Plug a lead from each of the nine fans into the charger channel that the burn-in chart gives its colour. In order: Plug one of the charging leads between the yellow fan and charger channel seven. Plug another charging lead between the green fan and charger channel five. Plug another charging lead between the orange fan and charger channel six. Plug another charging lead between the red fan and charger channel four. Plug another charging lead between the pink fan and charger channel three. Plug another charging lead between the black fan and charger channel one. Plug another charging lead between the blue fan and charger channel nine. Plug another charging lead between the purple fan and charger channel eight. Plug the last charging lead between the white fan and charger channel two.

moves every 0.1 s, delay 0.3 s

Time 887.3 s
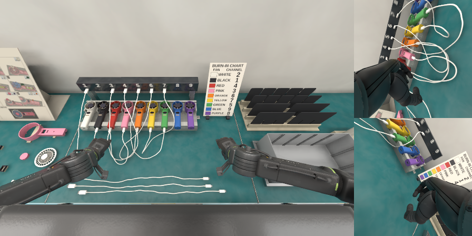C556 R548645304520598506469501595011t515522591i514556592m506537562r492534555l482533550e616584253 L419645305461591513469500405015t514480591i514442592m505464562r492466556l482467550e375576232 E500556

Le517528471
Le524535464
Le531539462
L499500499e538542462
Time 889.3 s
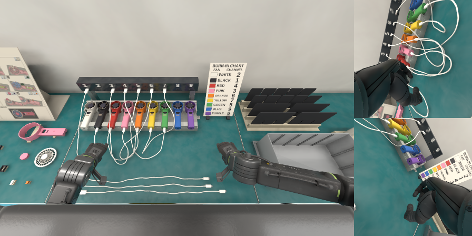C556 R548646298520598505473501596011t515522591i514556592m506537562r492534555l482533550e616585251 L415647299457590512473500404015t514480591i514442592m505464562r492466556l482467550e415607200 E500556

R500514446500510500500e491518442 L472513447501490511500
R501517453500510499500e489516443 L473516452501490511500
R501520463500509499500e488512454 L476520459501490510500
R500525477500508499500e486512466 L480526472501491510500
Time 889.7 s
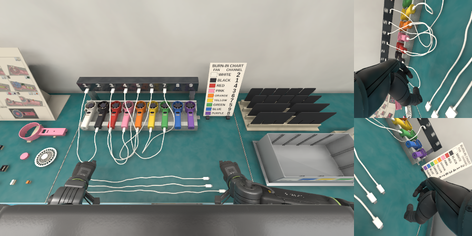C556 R548650282520598503482500598011t515522591i514556592m506537562r492534555l482533550e616588242 L407650283448585509483500402015t514480591i514442592m505464562r492466556l482467550e425599183 E500556

R500528488500507500500e485513474 L486530485501492509500e538513508
R500524496500505500500e487511481 L491527495501494506500e527516512
R500517500500503500500e490508487 L495520499500496504500e516513511
R500509501500502500500 L497511500e508507507
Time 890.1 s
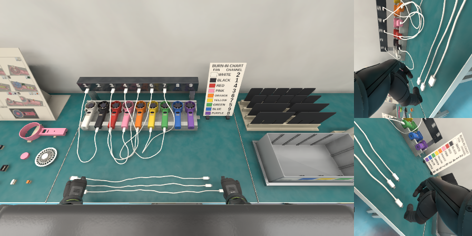C556 R549658268521598501495500600011t515522591i514556592m506537562r492534555l482533550e612593225 L397658268436576503496500400015t514480591i514442592m505464562r492466556l482467550e439595177 E500556

L499505500e503503503
Le501501501
hold
hold
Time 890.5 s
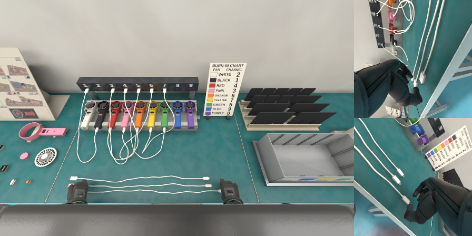C556 R549664267521598500499500600011t515522591i514556592m506537562r492534555l482533550e608596219 L395664266432573500500500400015t514480591i514442592m505464562r492466556l482467550e447600180 E500556

hold
hold
R499500501 L499500501
L499500502
R499500501
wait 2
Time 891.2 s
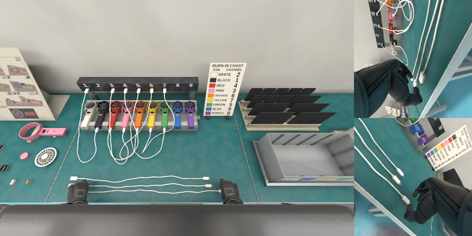C556 R549664267521598500499500600011t515522591i514556592m506537562r492534555l482533550e608597219 L395664266432573500500500400015t514480591i514442592m505464562r492466556l482467550e447600180 E500556

R497504503 L503504502e502502502
R495509505e490508494 L507507503e504504504
R495514505500501500500e486510489 L508512504e503505505
R496516504e485509485 L506515503e499505505
R498514502e488507487 L503514501e496504504
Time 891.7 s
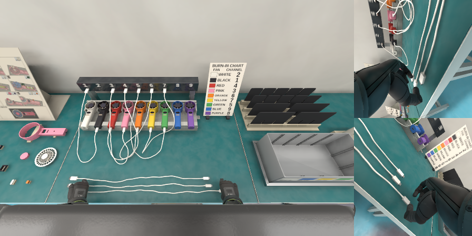C556 R548664267521598500499500600011t515522591i514556592m506537562r492534555l482533550e607597219 L395664267432573500500500400015t514480591i514442592m505464562r492466556l482467550e447600180 E500556

R499510501e491504490 L501510501e495503503
Re495502494 Le496501501
R500502500 L500502501
L500501500500499500500
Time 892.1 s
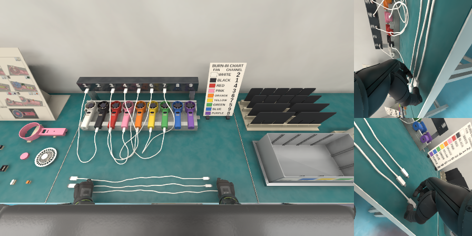C556 R547670269521598500500500600011t515522591i514556592m506537562r492534555l482533550e602601215 L397669268432573500500500400015t514480591i514442592m505464562r492466556l482467550e447602182 E500556

hold
hold
Rt500503499i500498500 L499501500500500500500t501497500i500503500
Rt500505499i501495500 Lt501495500i501505500
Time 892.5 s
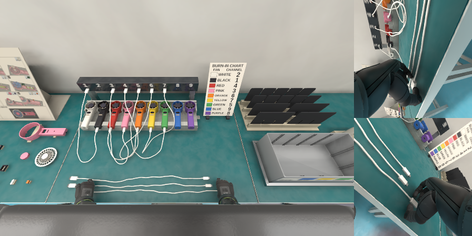C556 R547671269521598500500500600011t515522591i514556591m506537562r492534555l482533550e601601213 L397670268432573500500500400014t514480590i514442592m505464562r492466556l482467550e446602183 E500556

Rt500505500
Ri501495500 Li501505500
Ri500496500 Li501505500
Rt500501500i500496501 Lt500498500i500505500
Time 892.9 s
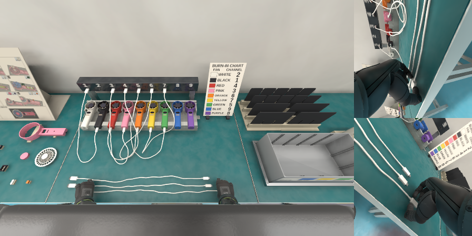C556 R547671269521598500500500600008t515525590i515554591m506537562r492534555l482533550e601601213 L397670268432573500501501400012t514478590i514444592m505464562r492466556l482467550e446602183 E500556

Rt500498499i499500500 Lt500498500i500505500
Rt500501498i500498498m500500499r500500499l500500499 Lt500502500i500501500
Rt500502498m500500497r500500497l500500498 Lt501498499i501504498m500500499r500500499l500500499
Rt501504499i501496499 Lt501496498i501505497m500500497r500500497l500500498
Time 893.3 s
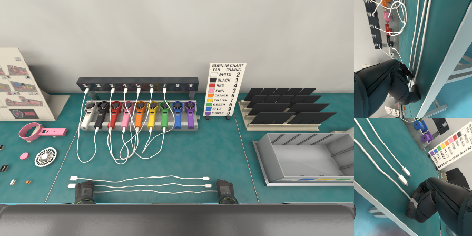C556 R547671269521598500500500600003t515527591i515550592m506537562r492534555l482533550e601601213 L397670268432573500501501400007t514475590i515448592m505464562r492466556l482467550e446602182 E500556

Rt500503499m500500497l500500498 Li501505498l501500498
Rt500502500i500497500m500500497r500500498l500500498 Lm500500497l501500498
Rt500501500r500500498 Lm500500497r500500498l501500498
Ri500498499r500501498 Lr500500498l500500498
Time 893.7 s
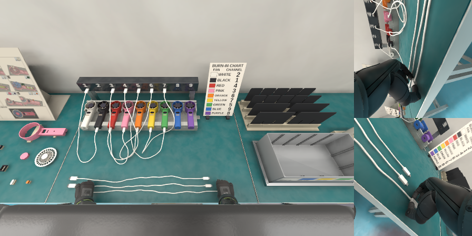C556 R547671269521598500500500600003t515527590i515549591m506537559r492534553l482533548e601601213 L397670268432573500501501400006t514474590i515449591m505464561r492466554l482467549e446602183 E500556

hold
Lm500500498r500500498l500500498
Rt500503499m500500501 L500501500t501495499i501506498l500499498
R499498500t501506498i501495498m500500499l500501499 L501499499t501490496i502511495m500499499r500499499l500499499
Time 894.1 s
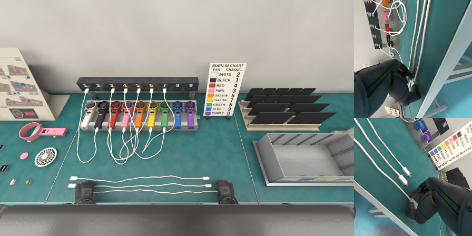C556 R547671269521598500500500600003t515527590i515548591m506537557r492534551l482533546e601601213 L397670268432573500501501400005t514474590i515449591m506464557r492466552l483467547e446602183 E500556

R499496500t501507497i501494497m500500498r500501498e497500494 L501496499t502485493i503515492m500499499r500499499l500499499
R498493499t501508497i501493497l500501498e496499490 L503491499t502484492i503516491m500499498r500499499l500499499
R497490499m500500498e495499488 L506485502500502500500t501488495i502512494r500499498
R496486501500498500500m500501498r500501498l500501498e495499489 L514482509500505500500t501493497i501508496l500499499
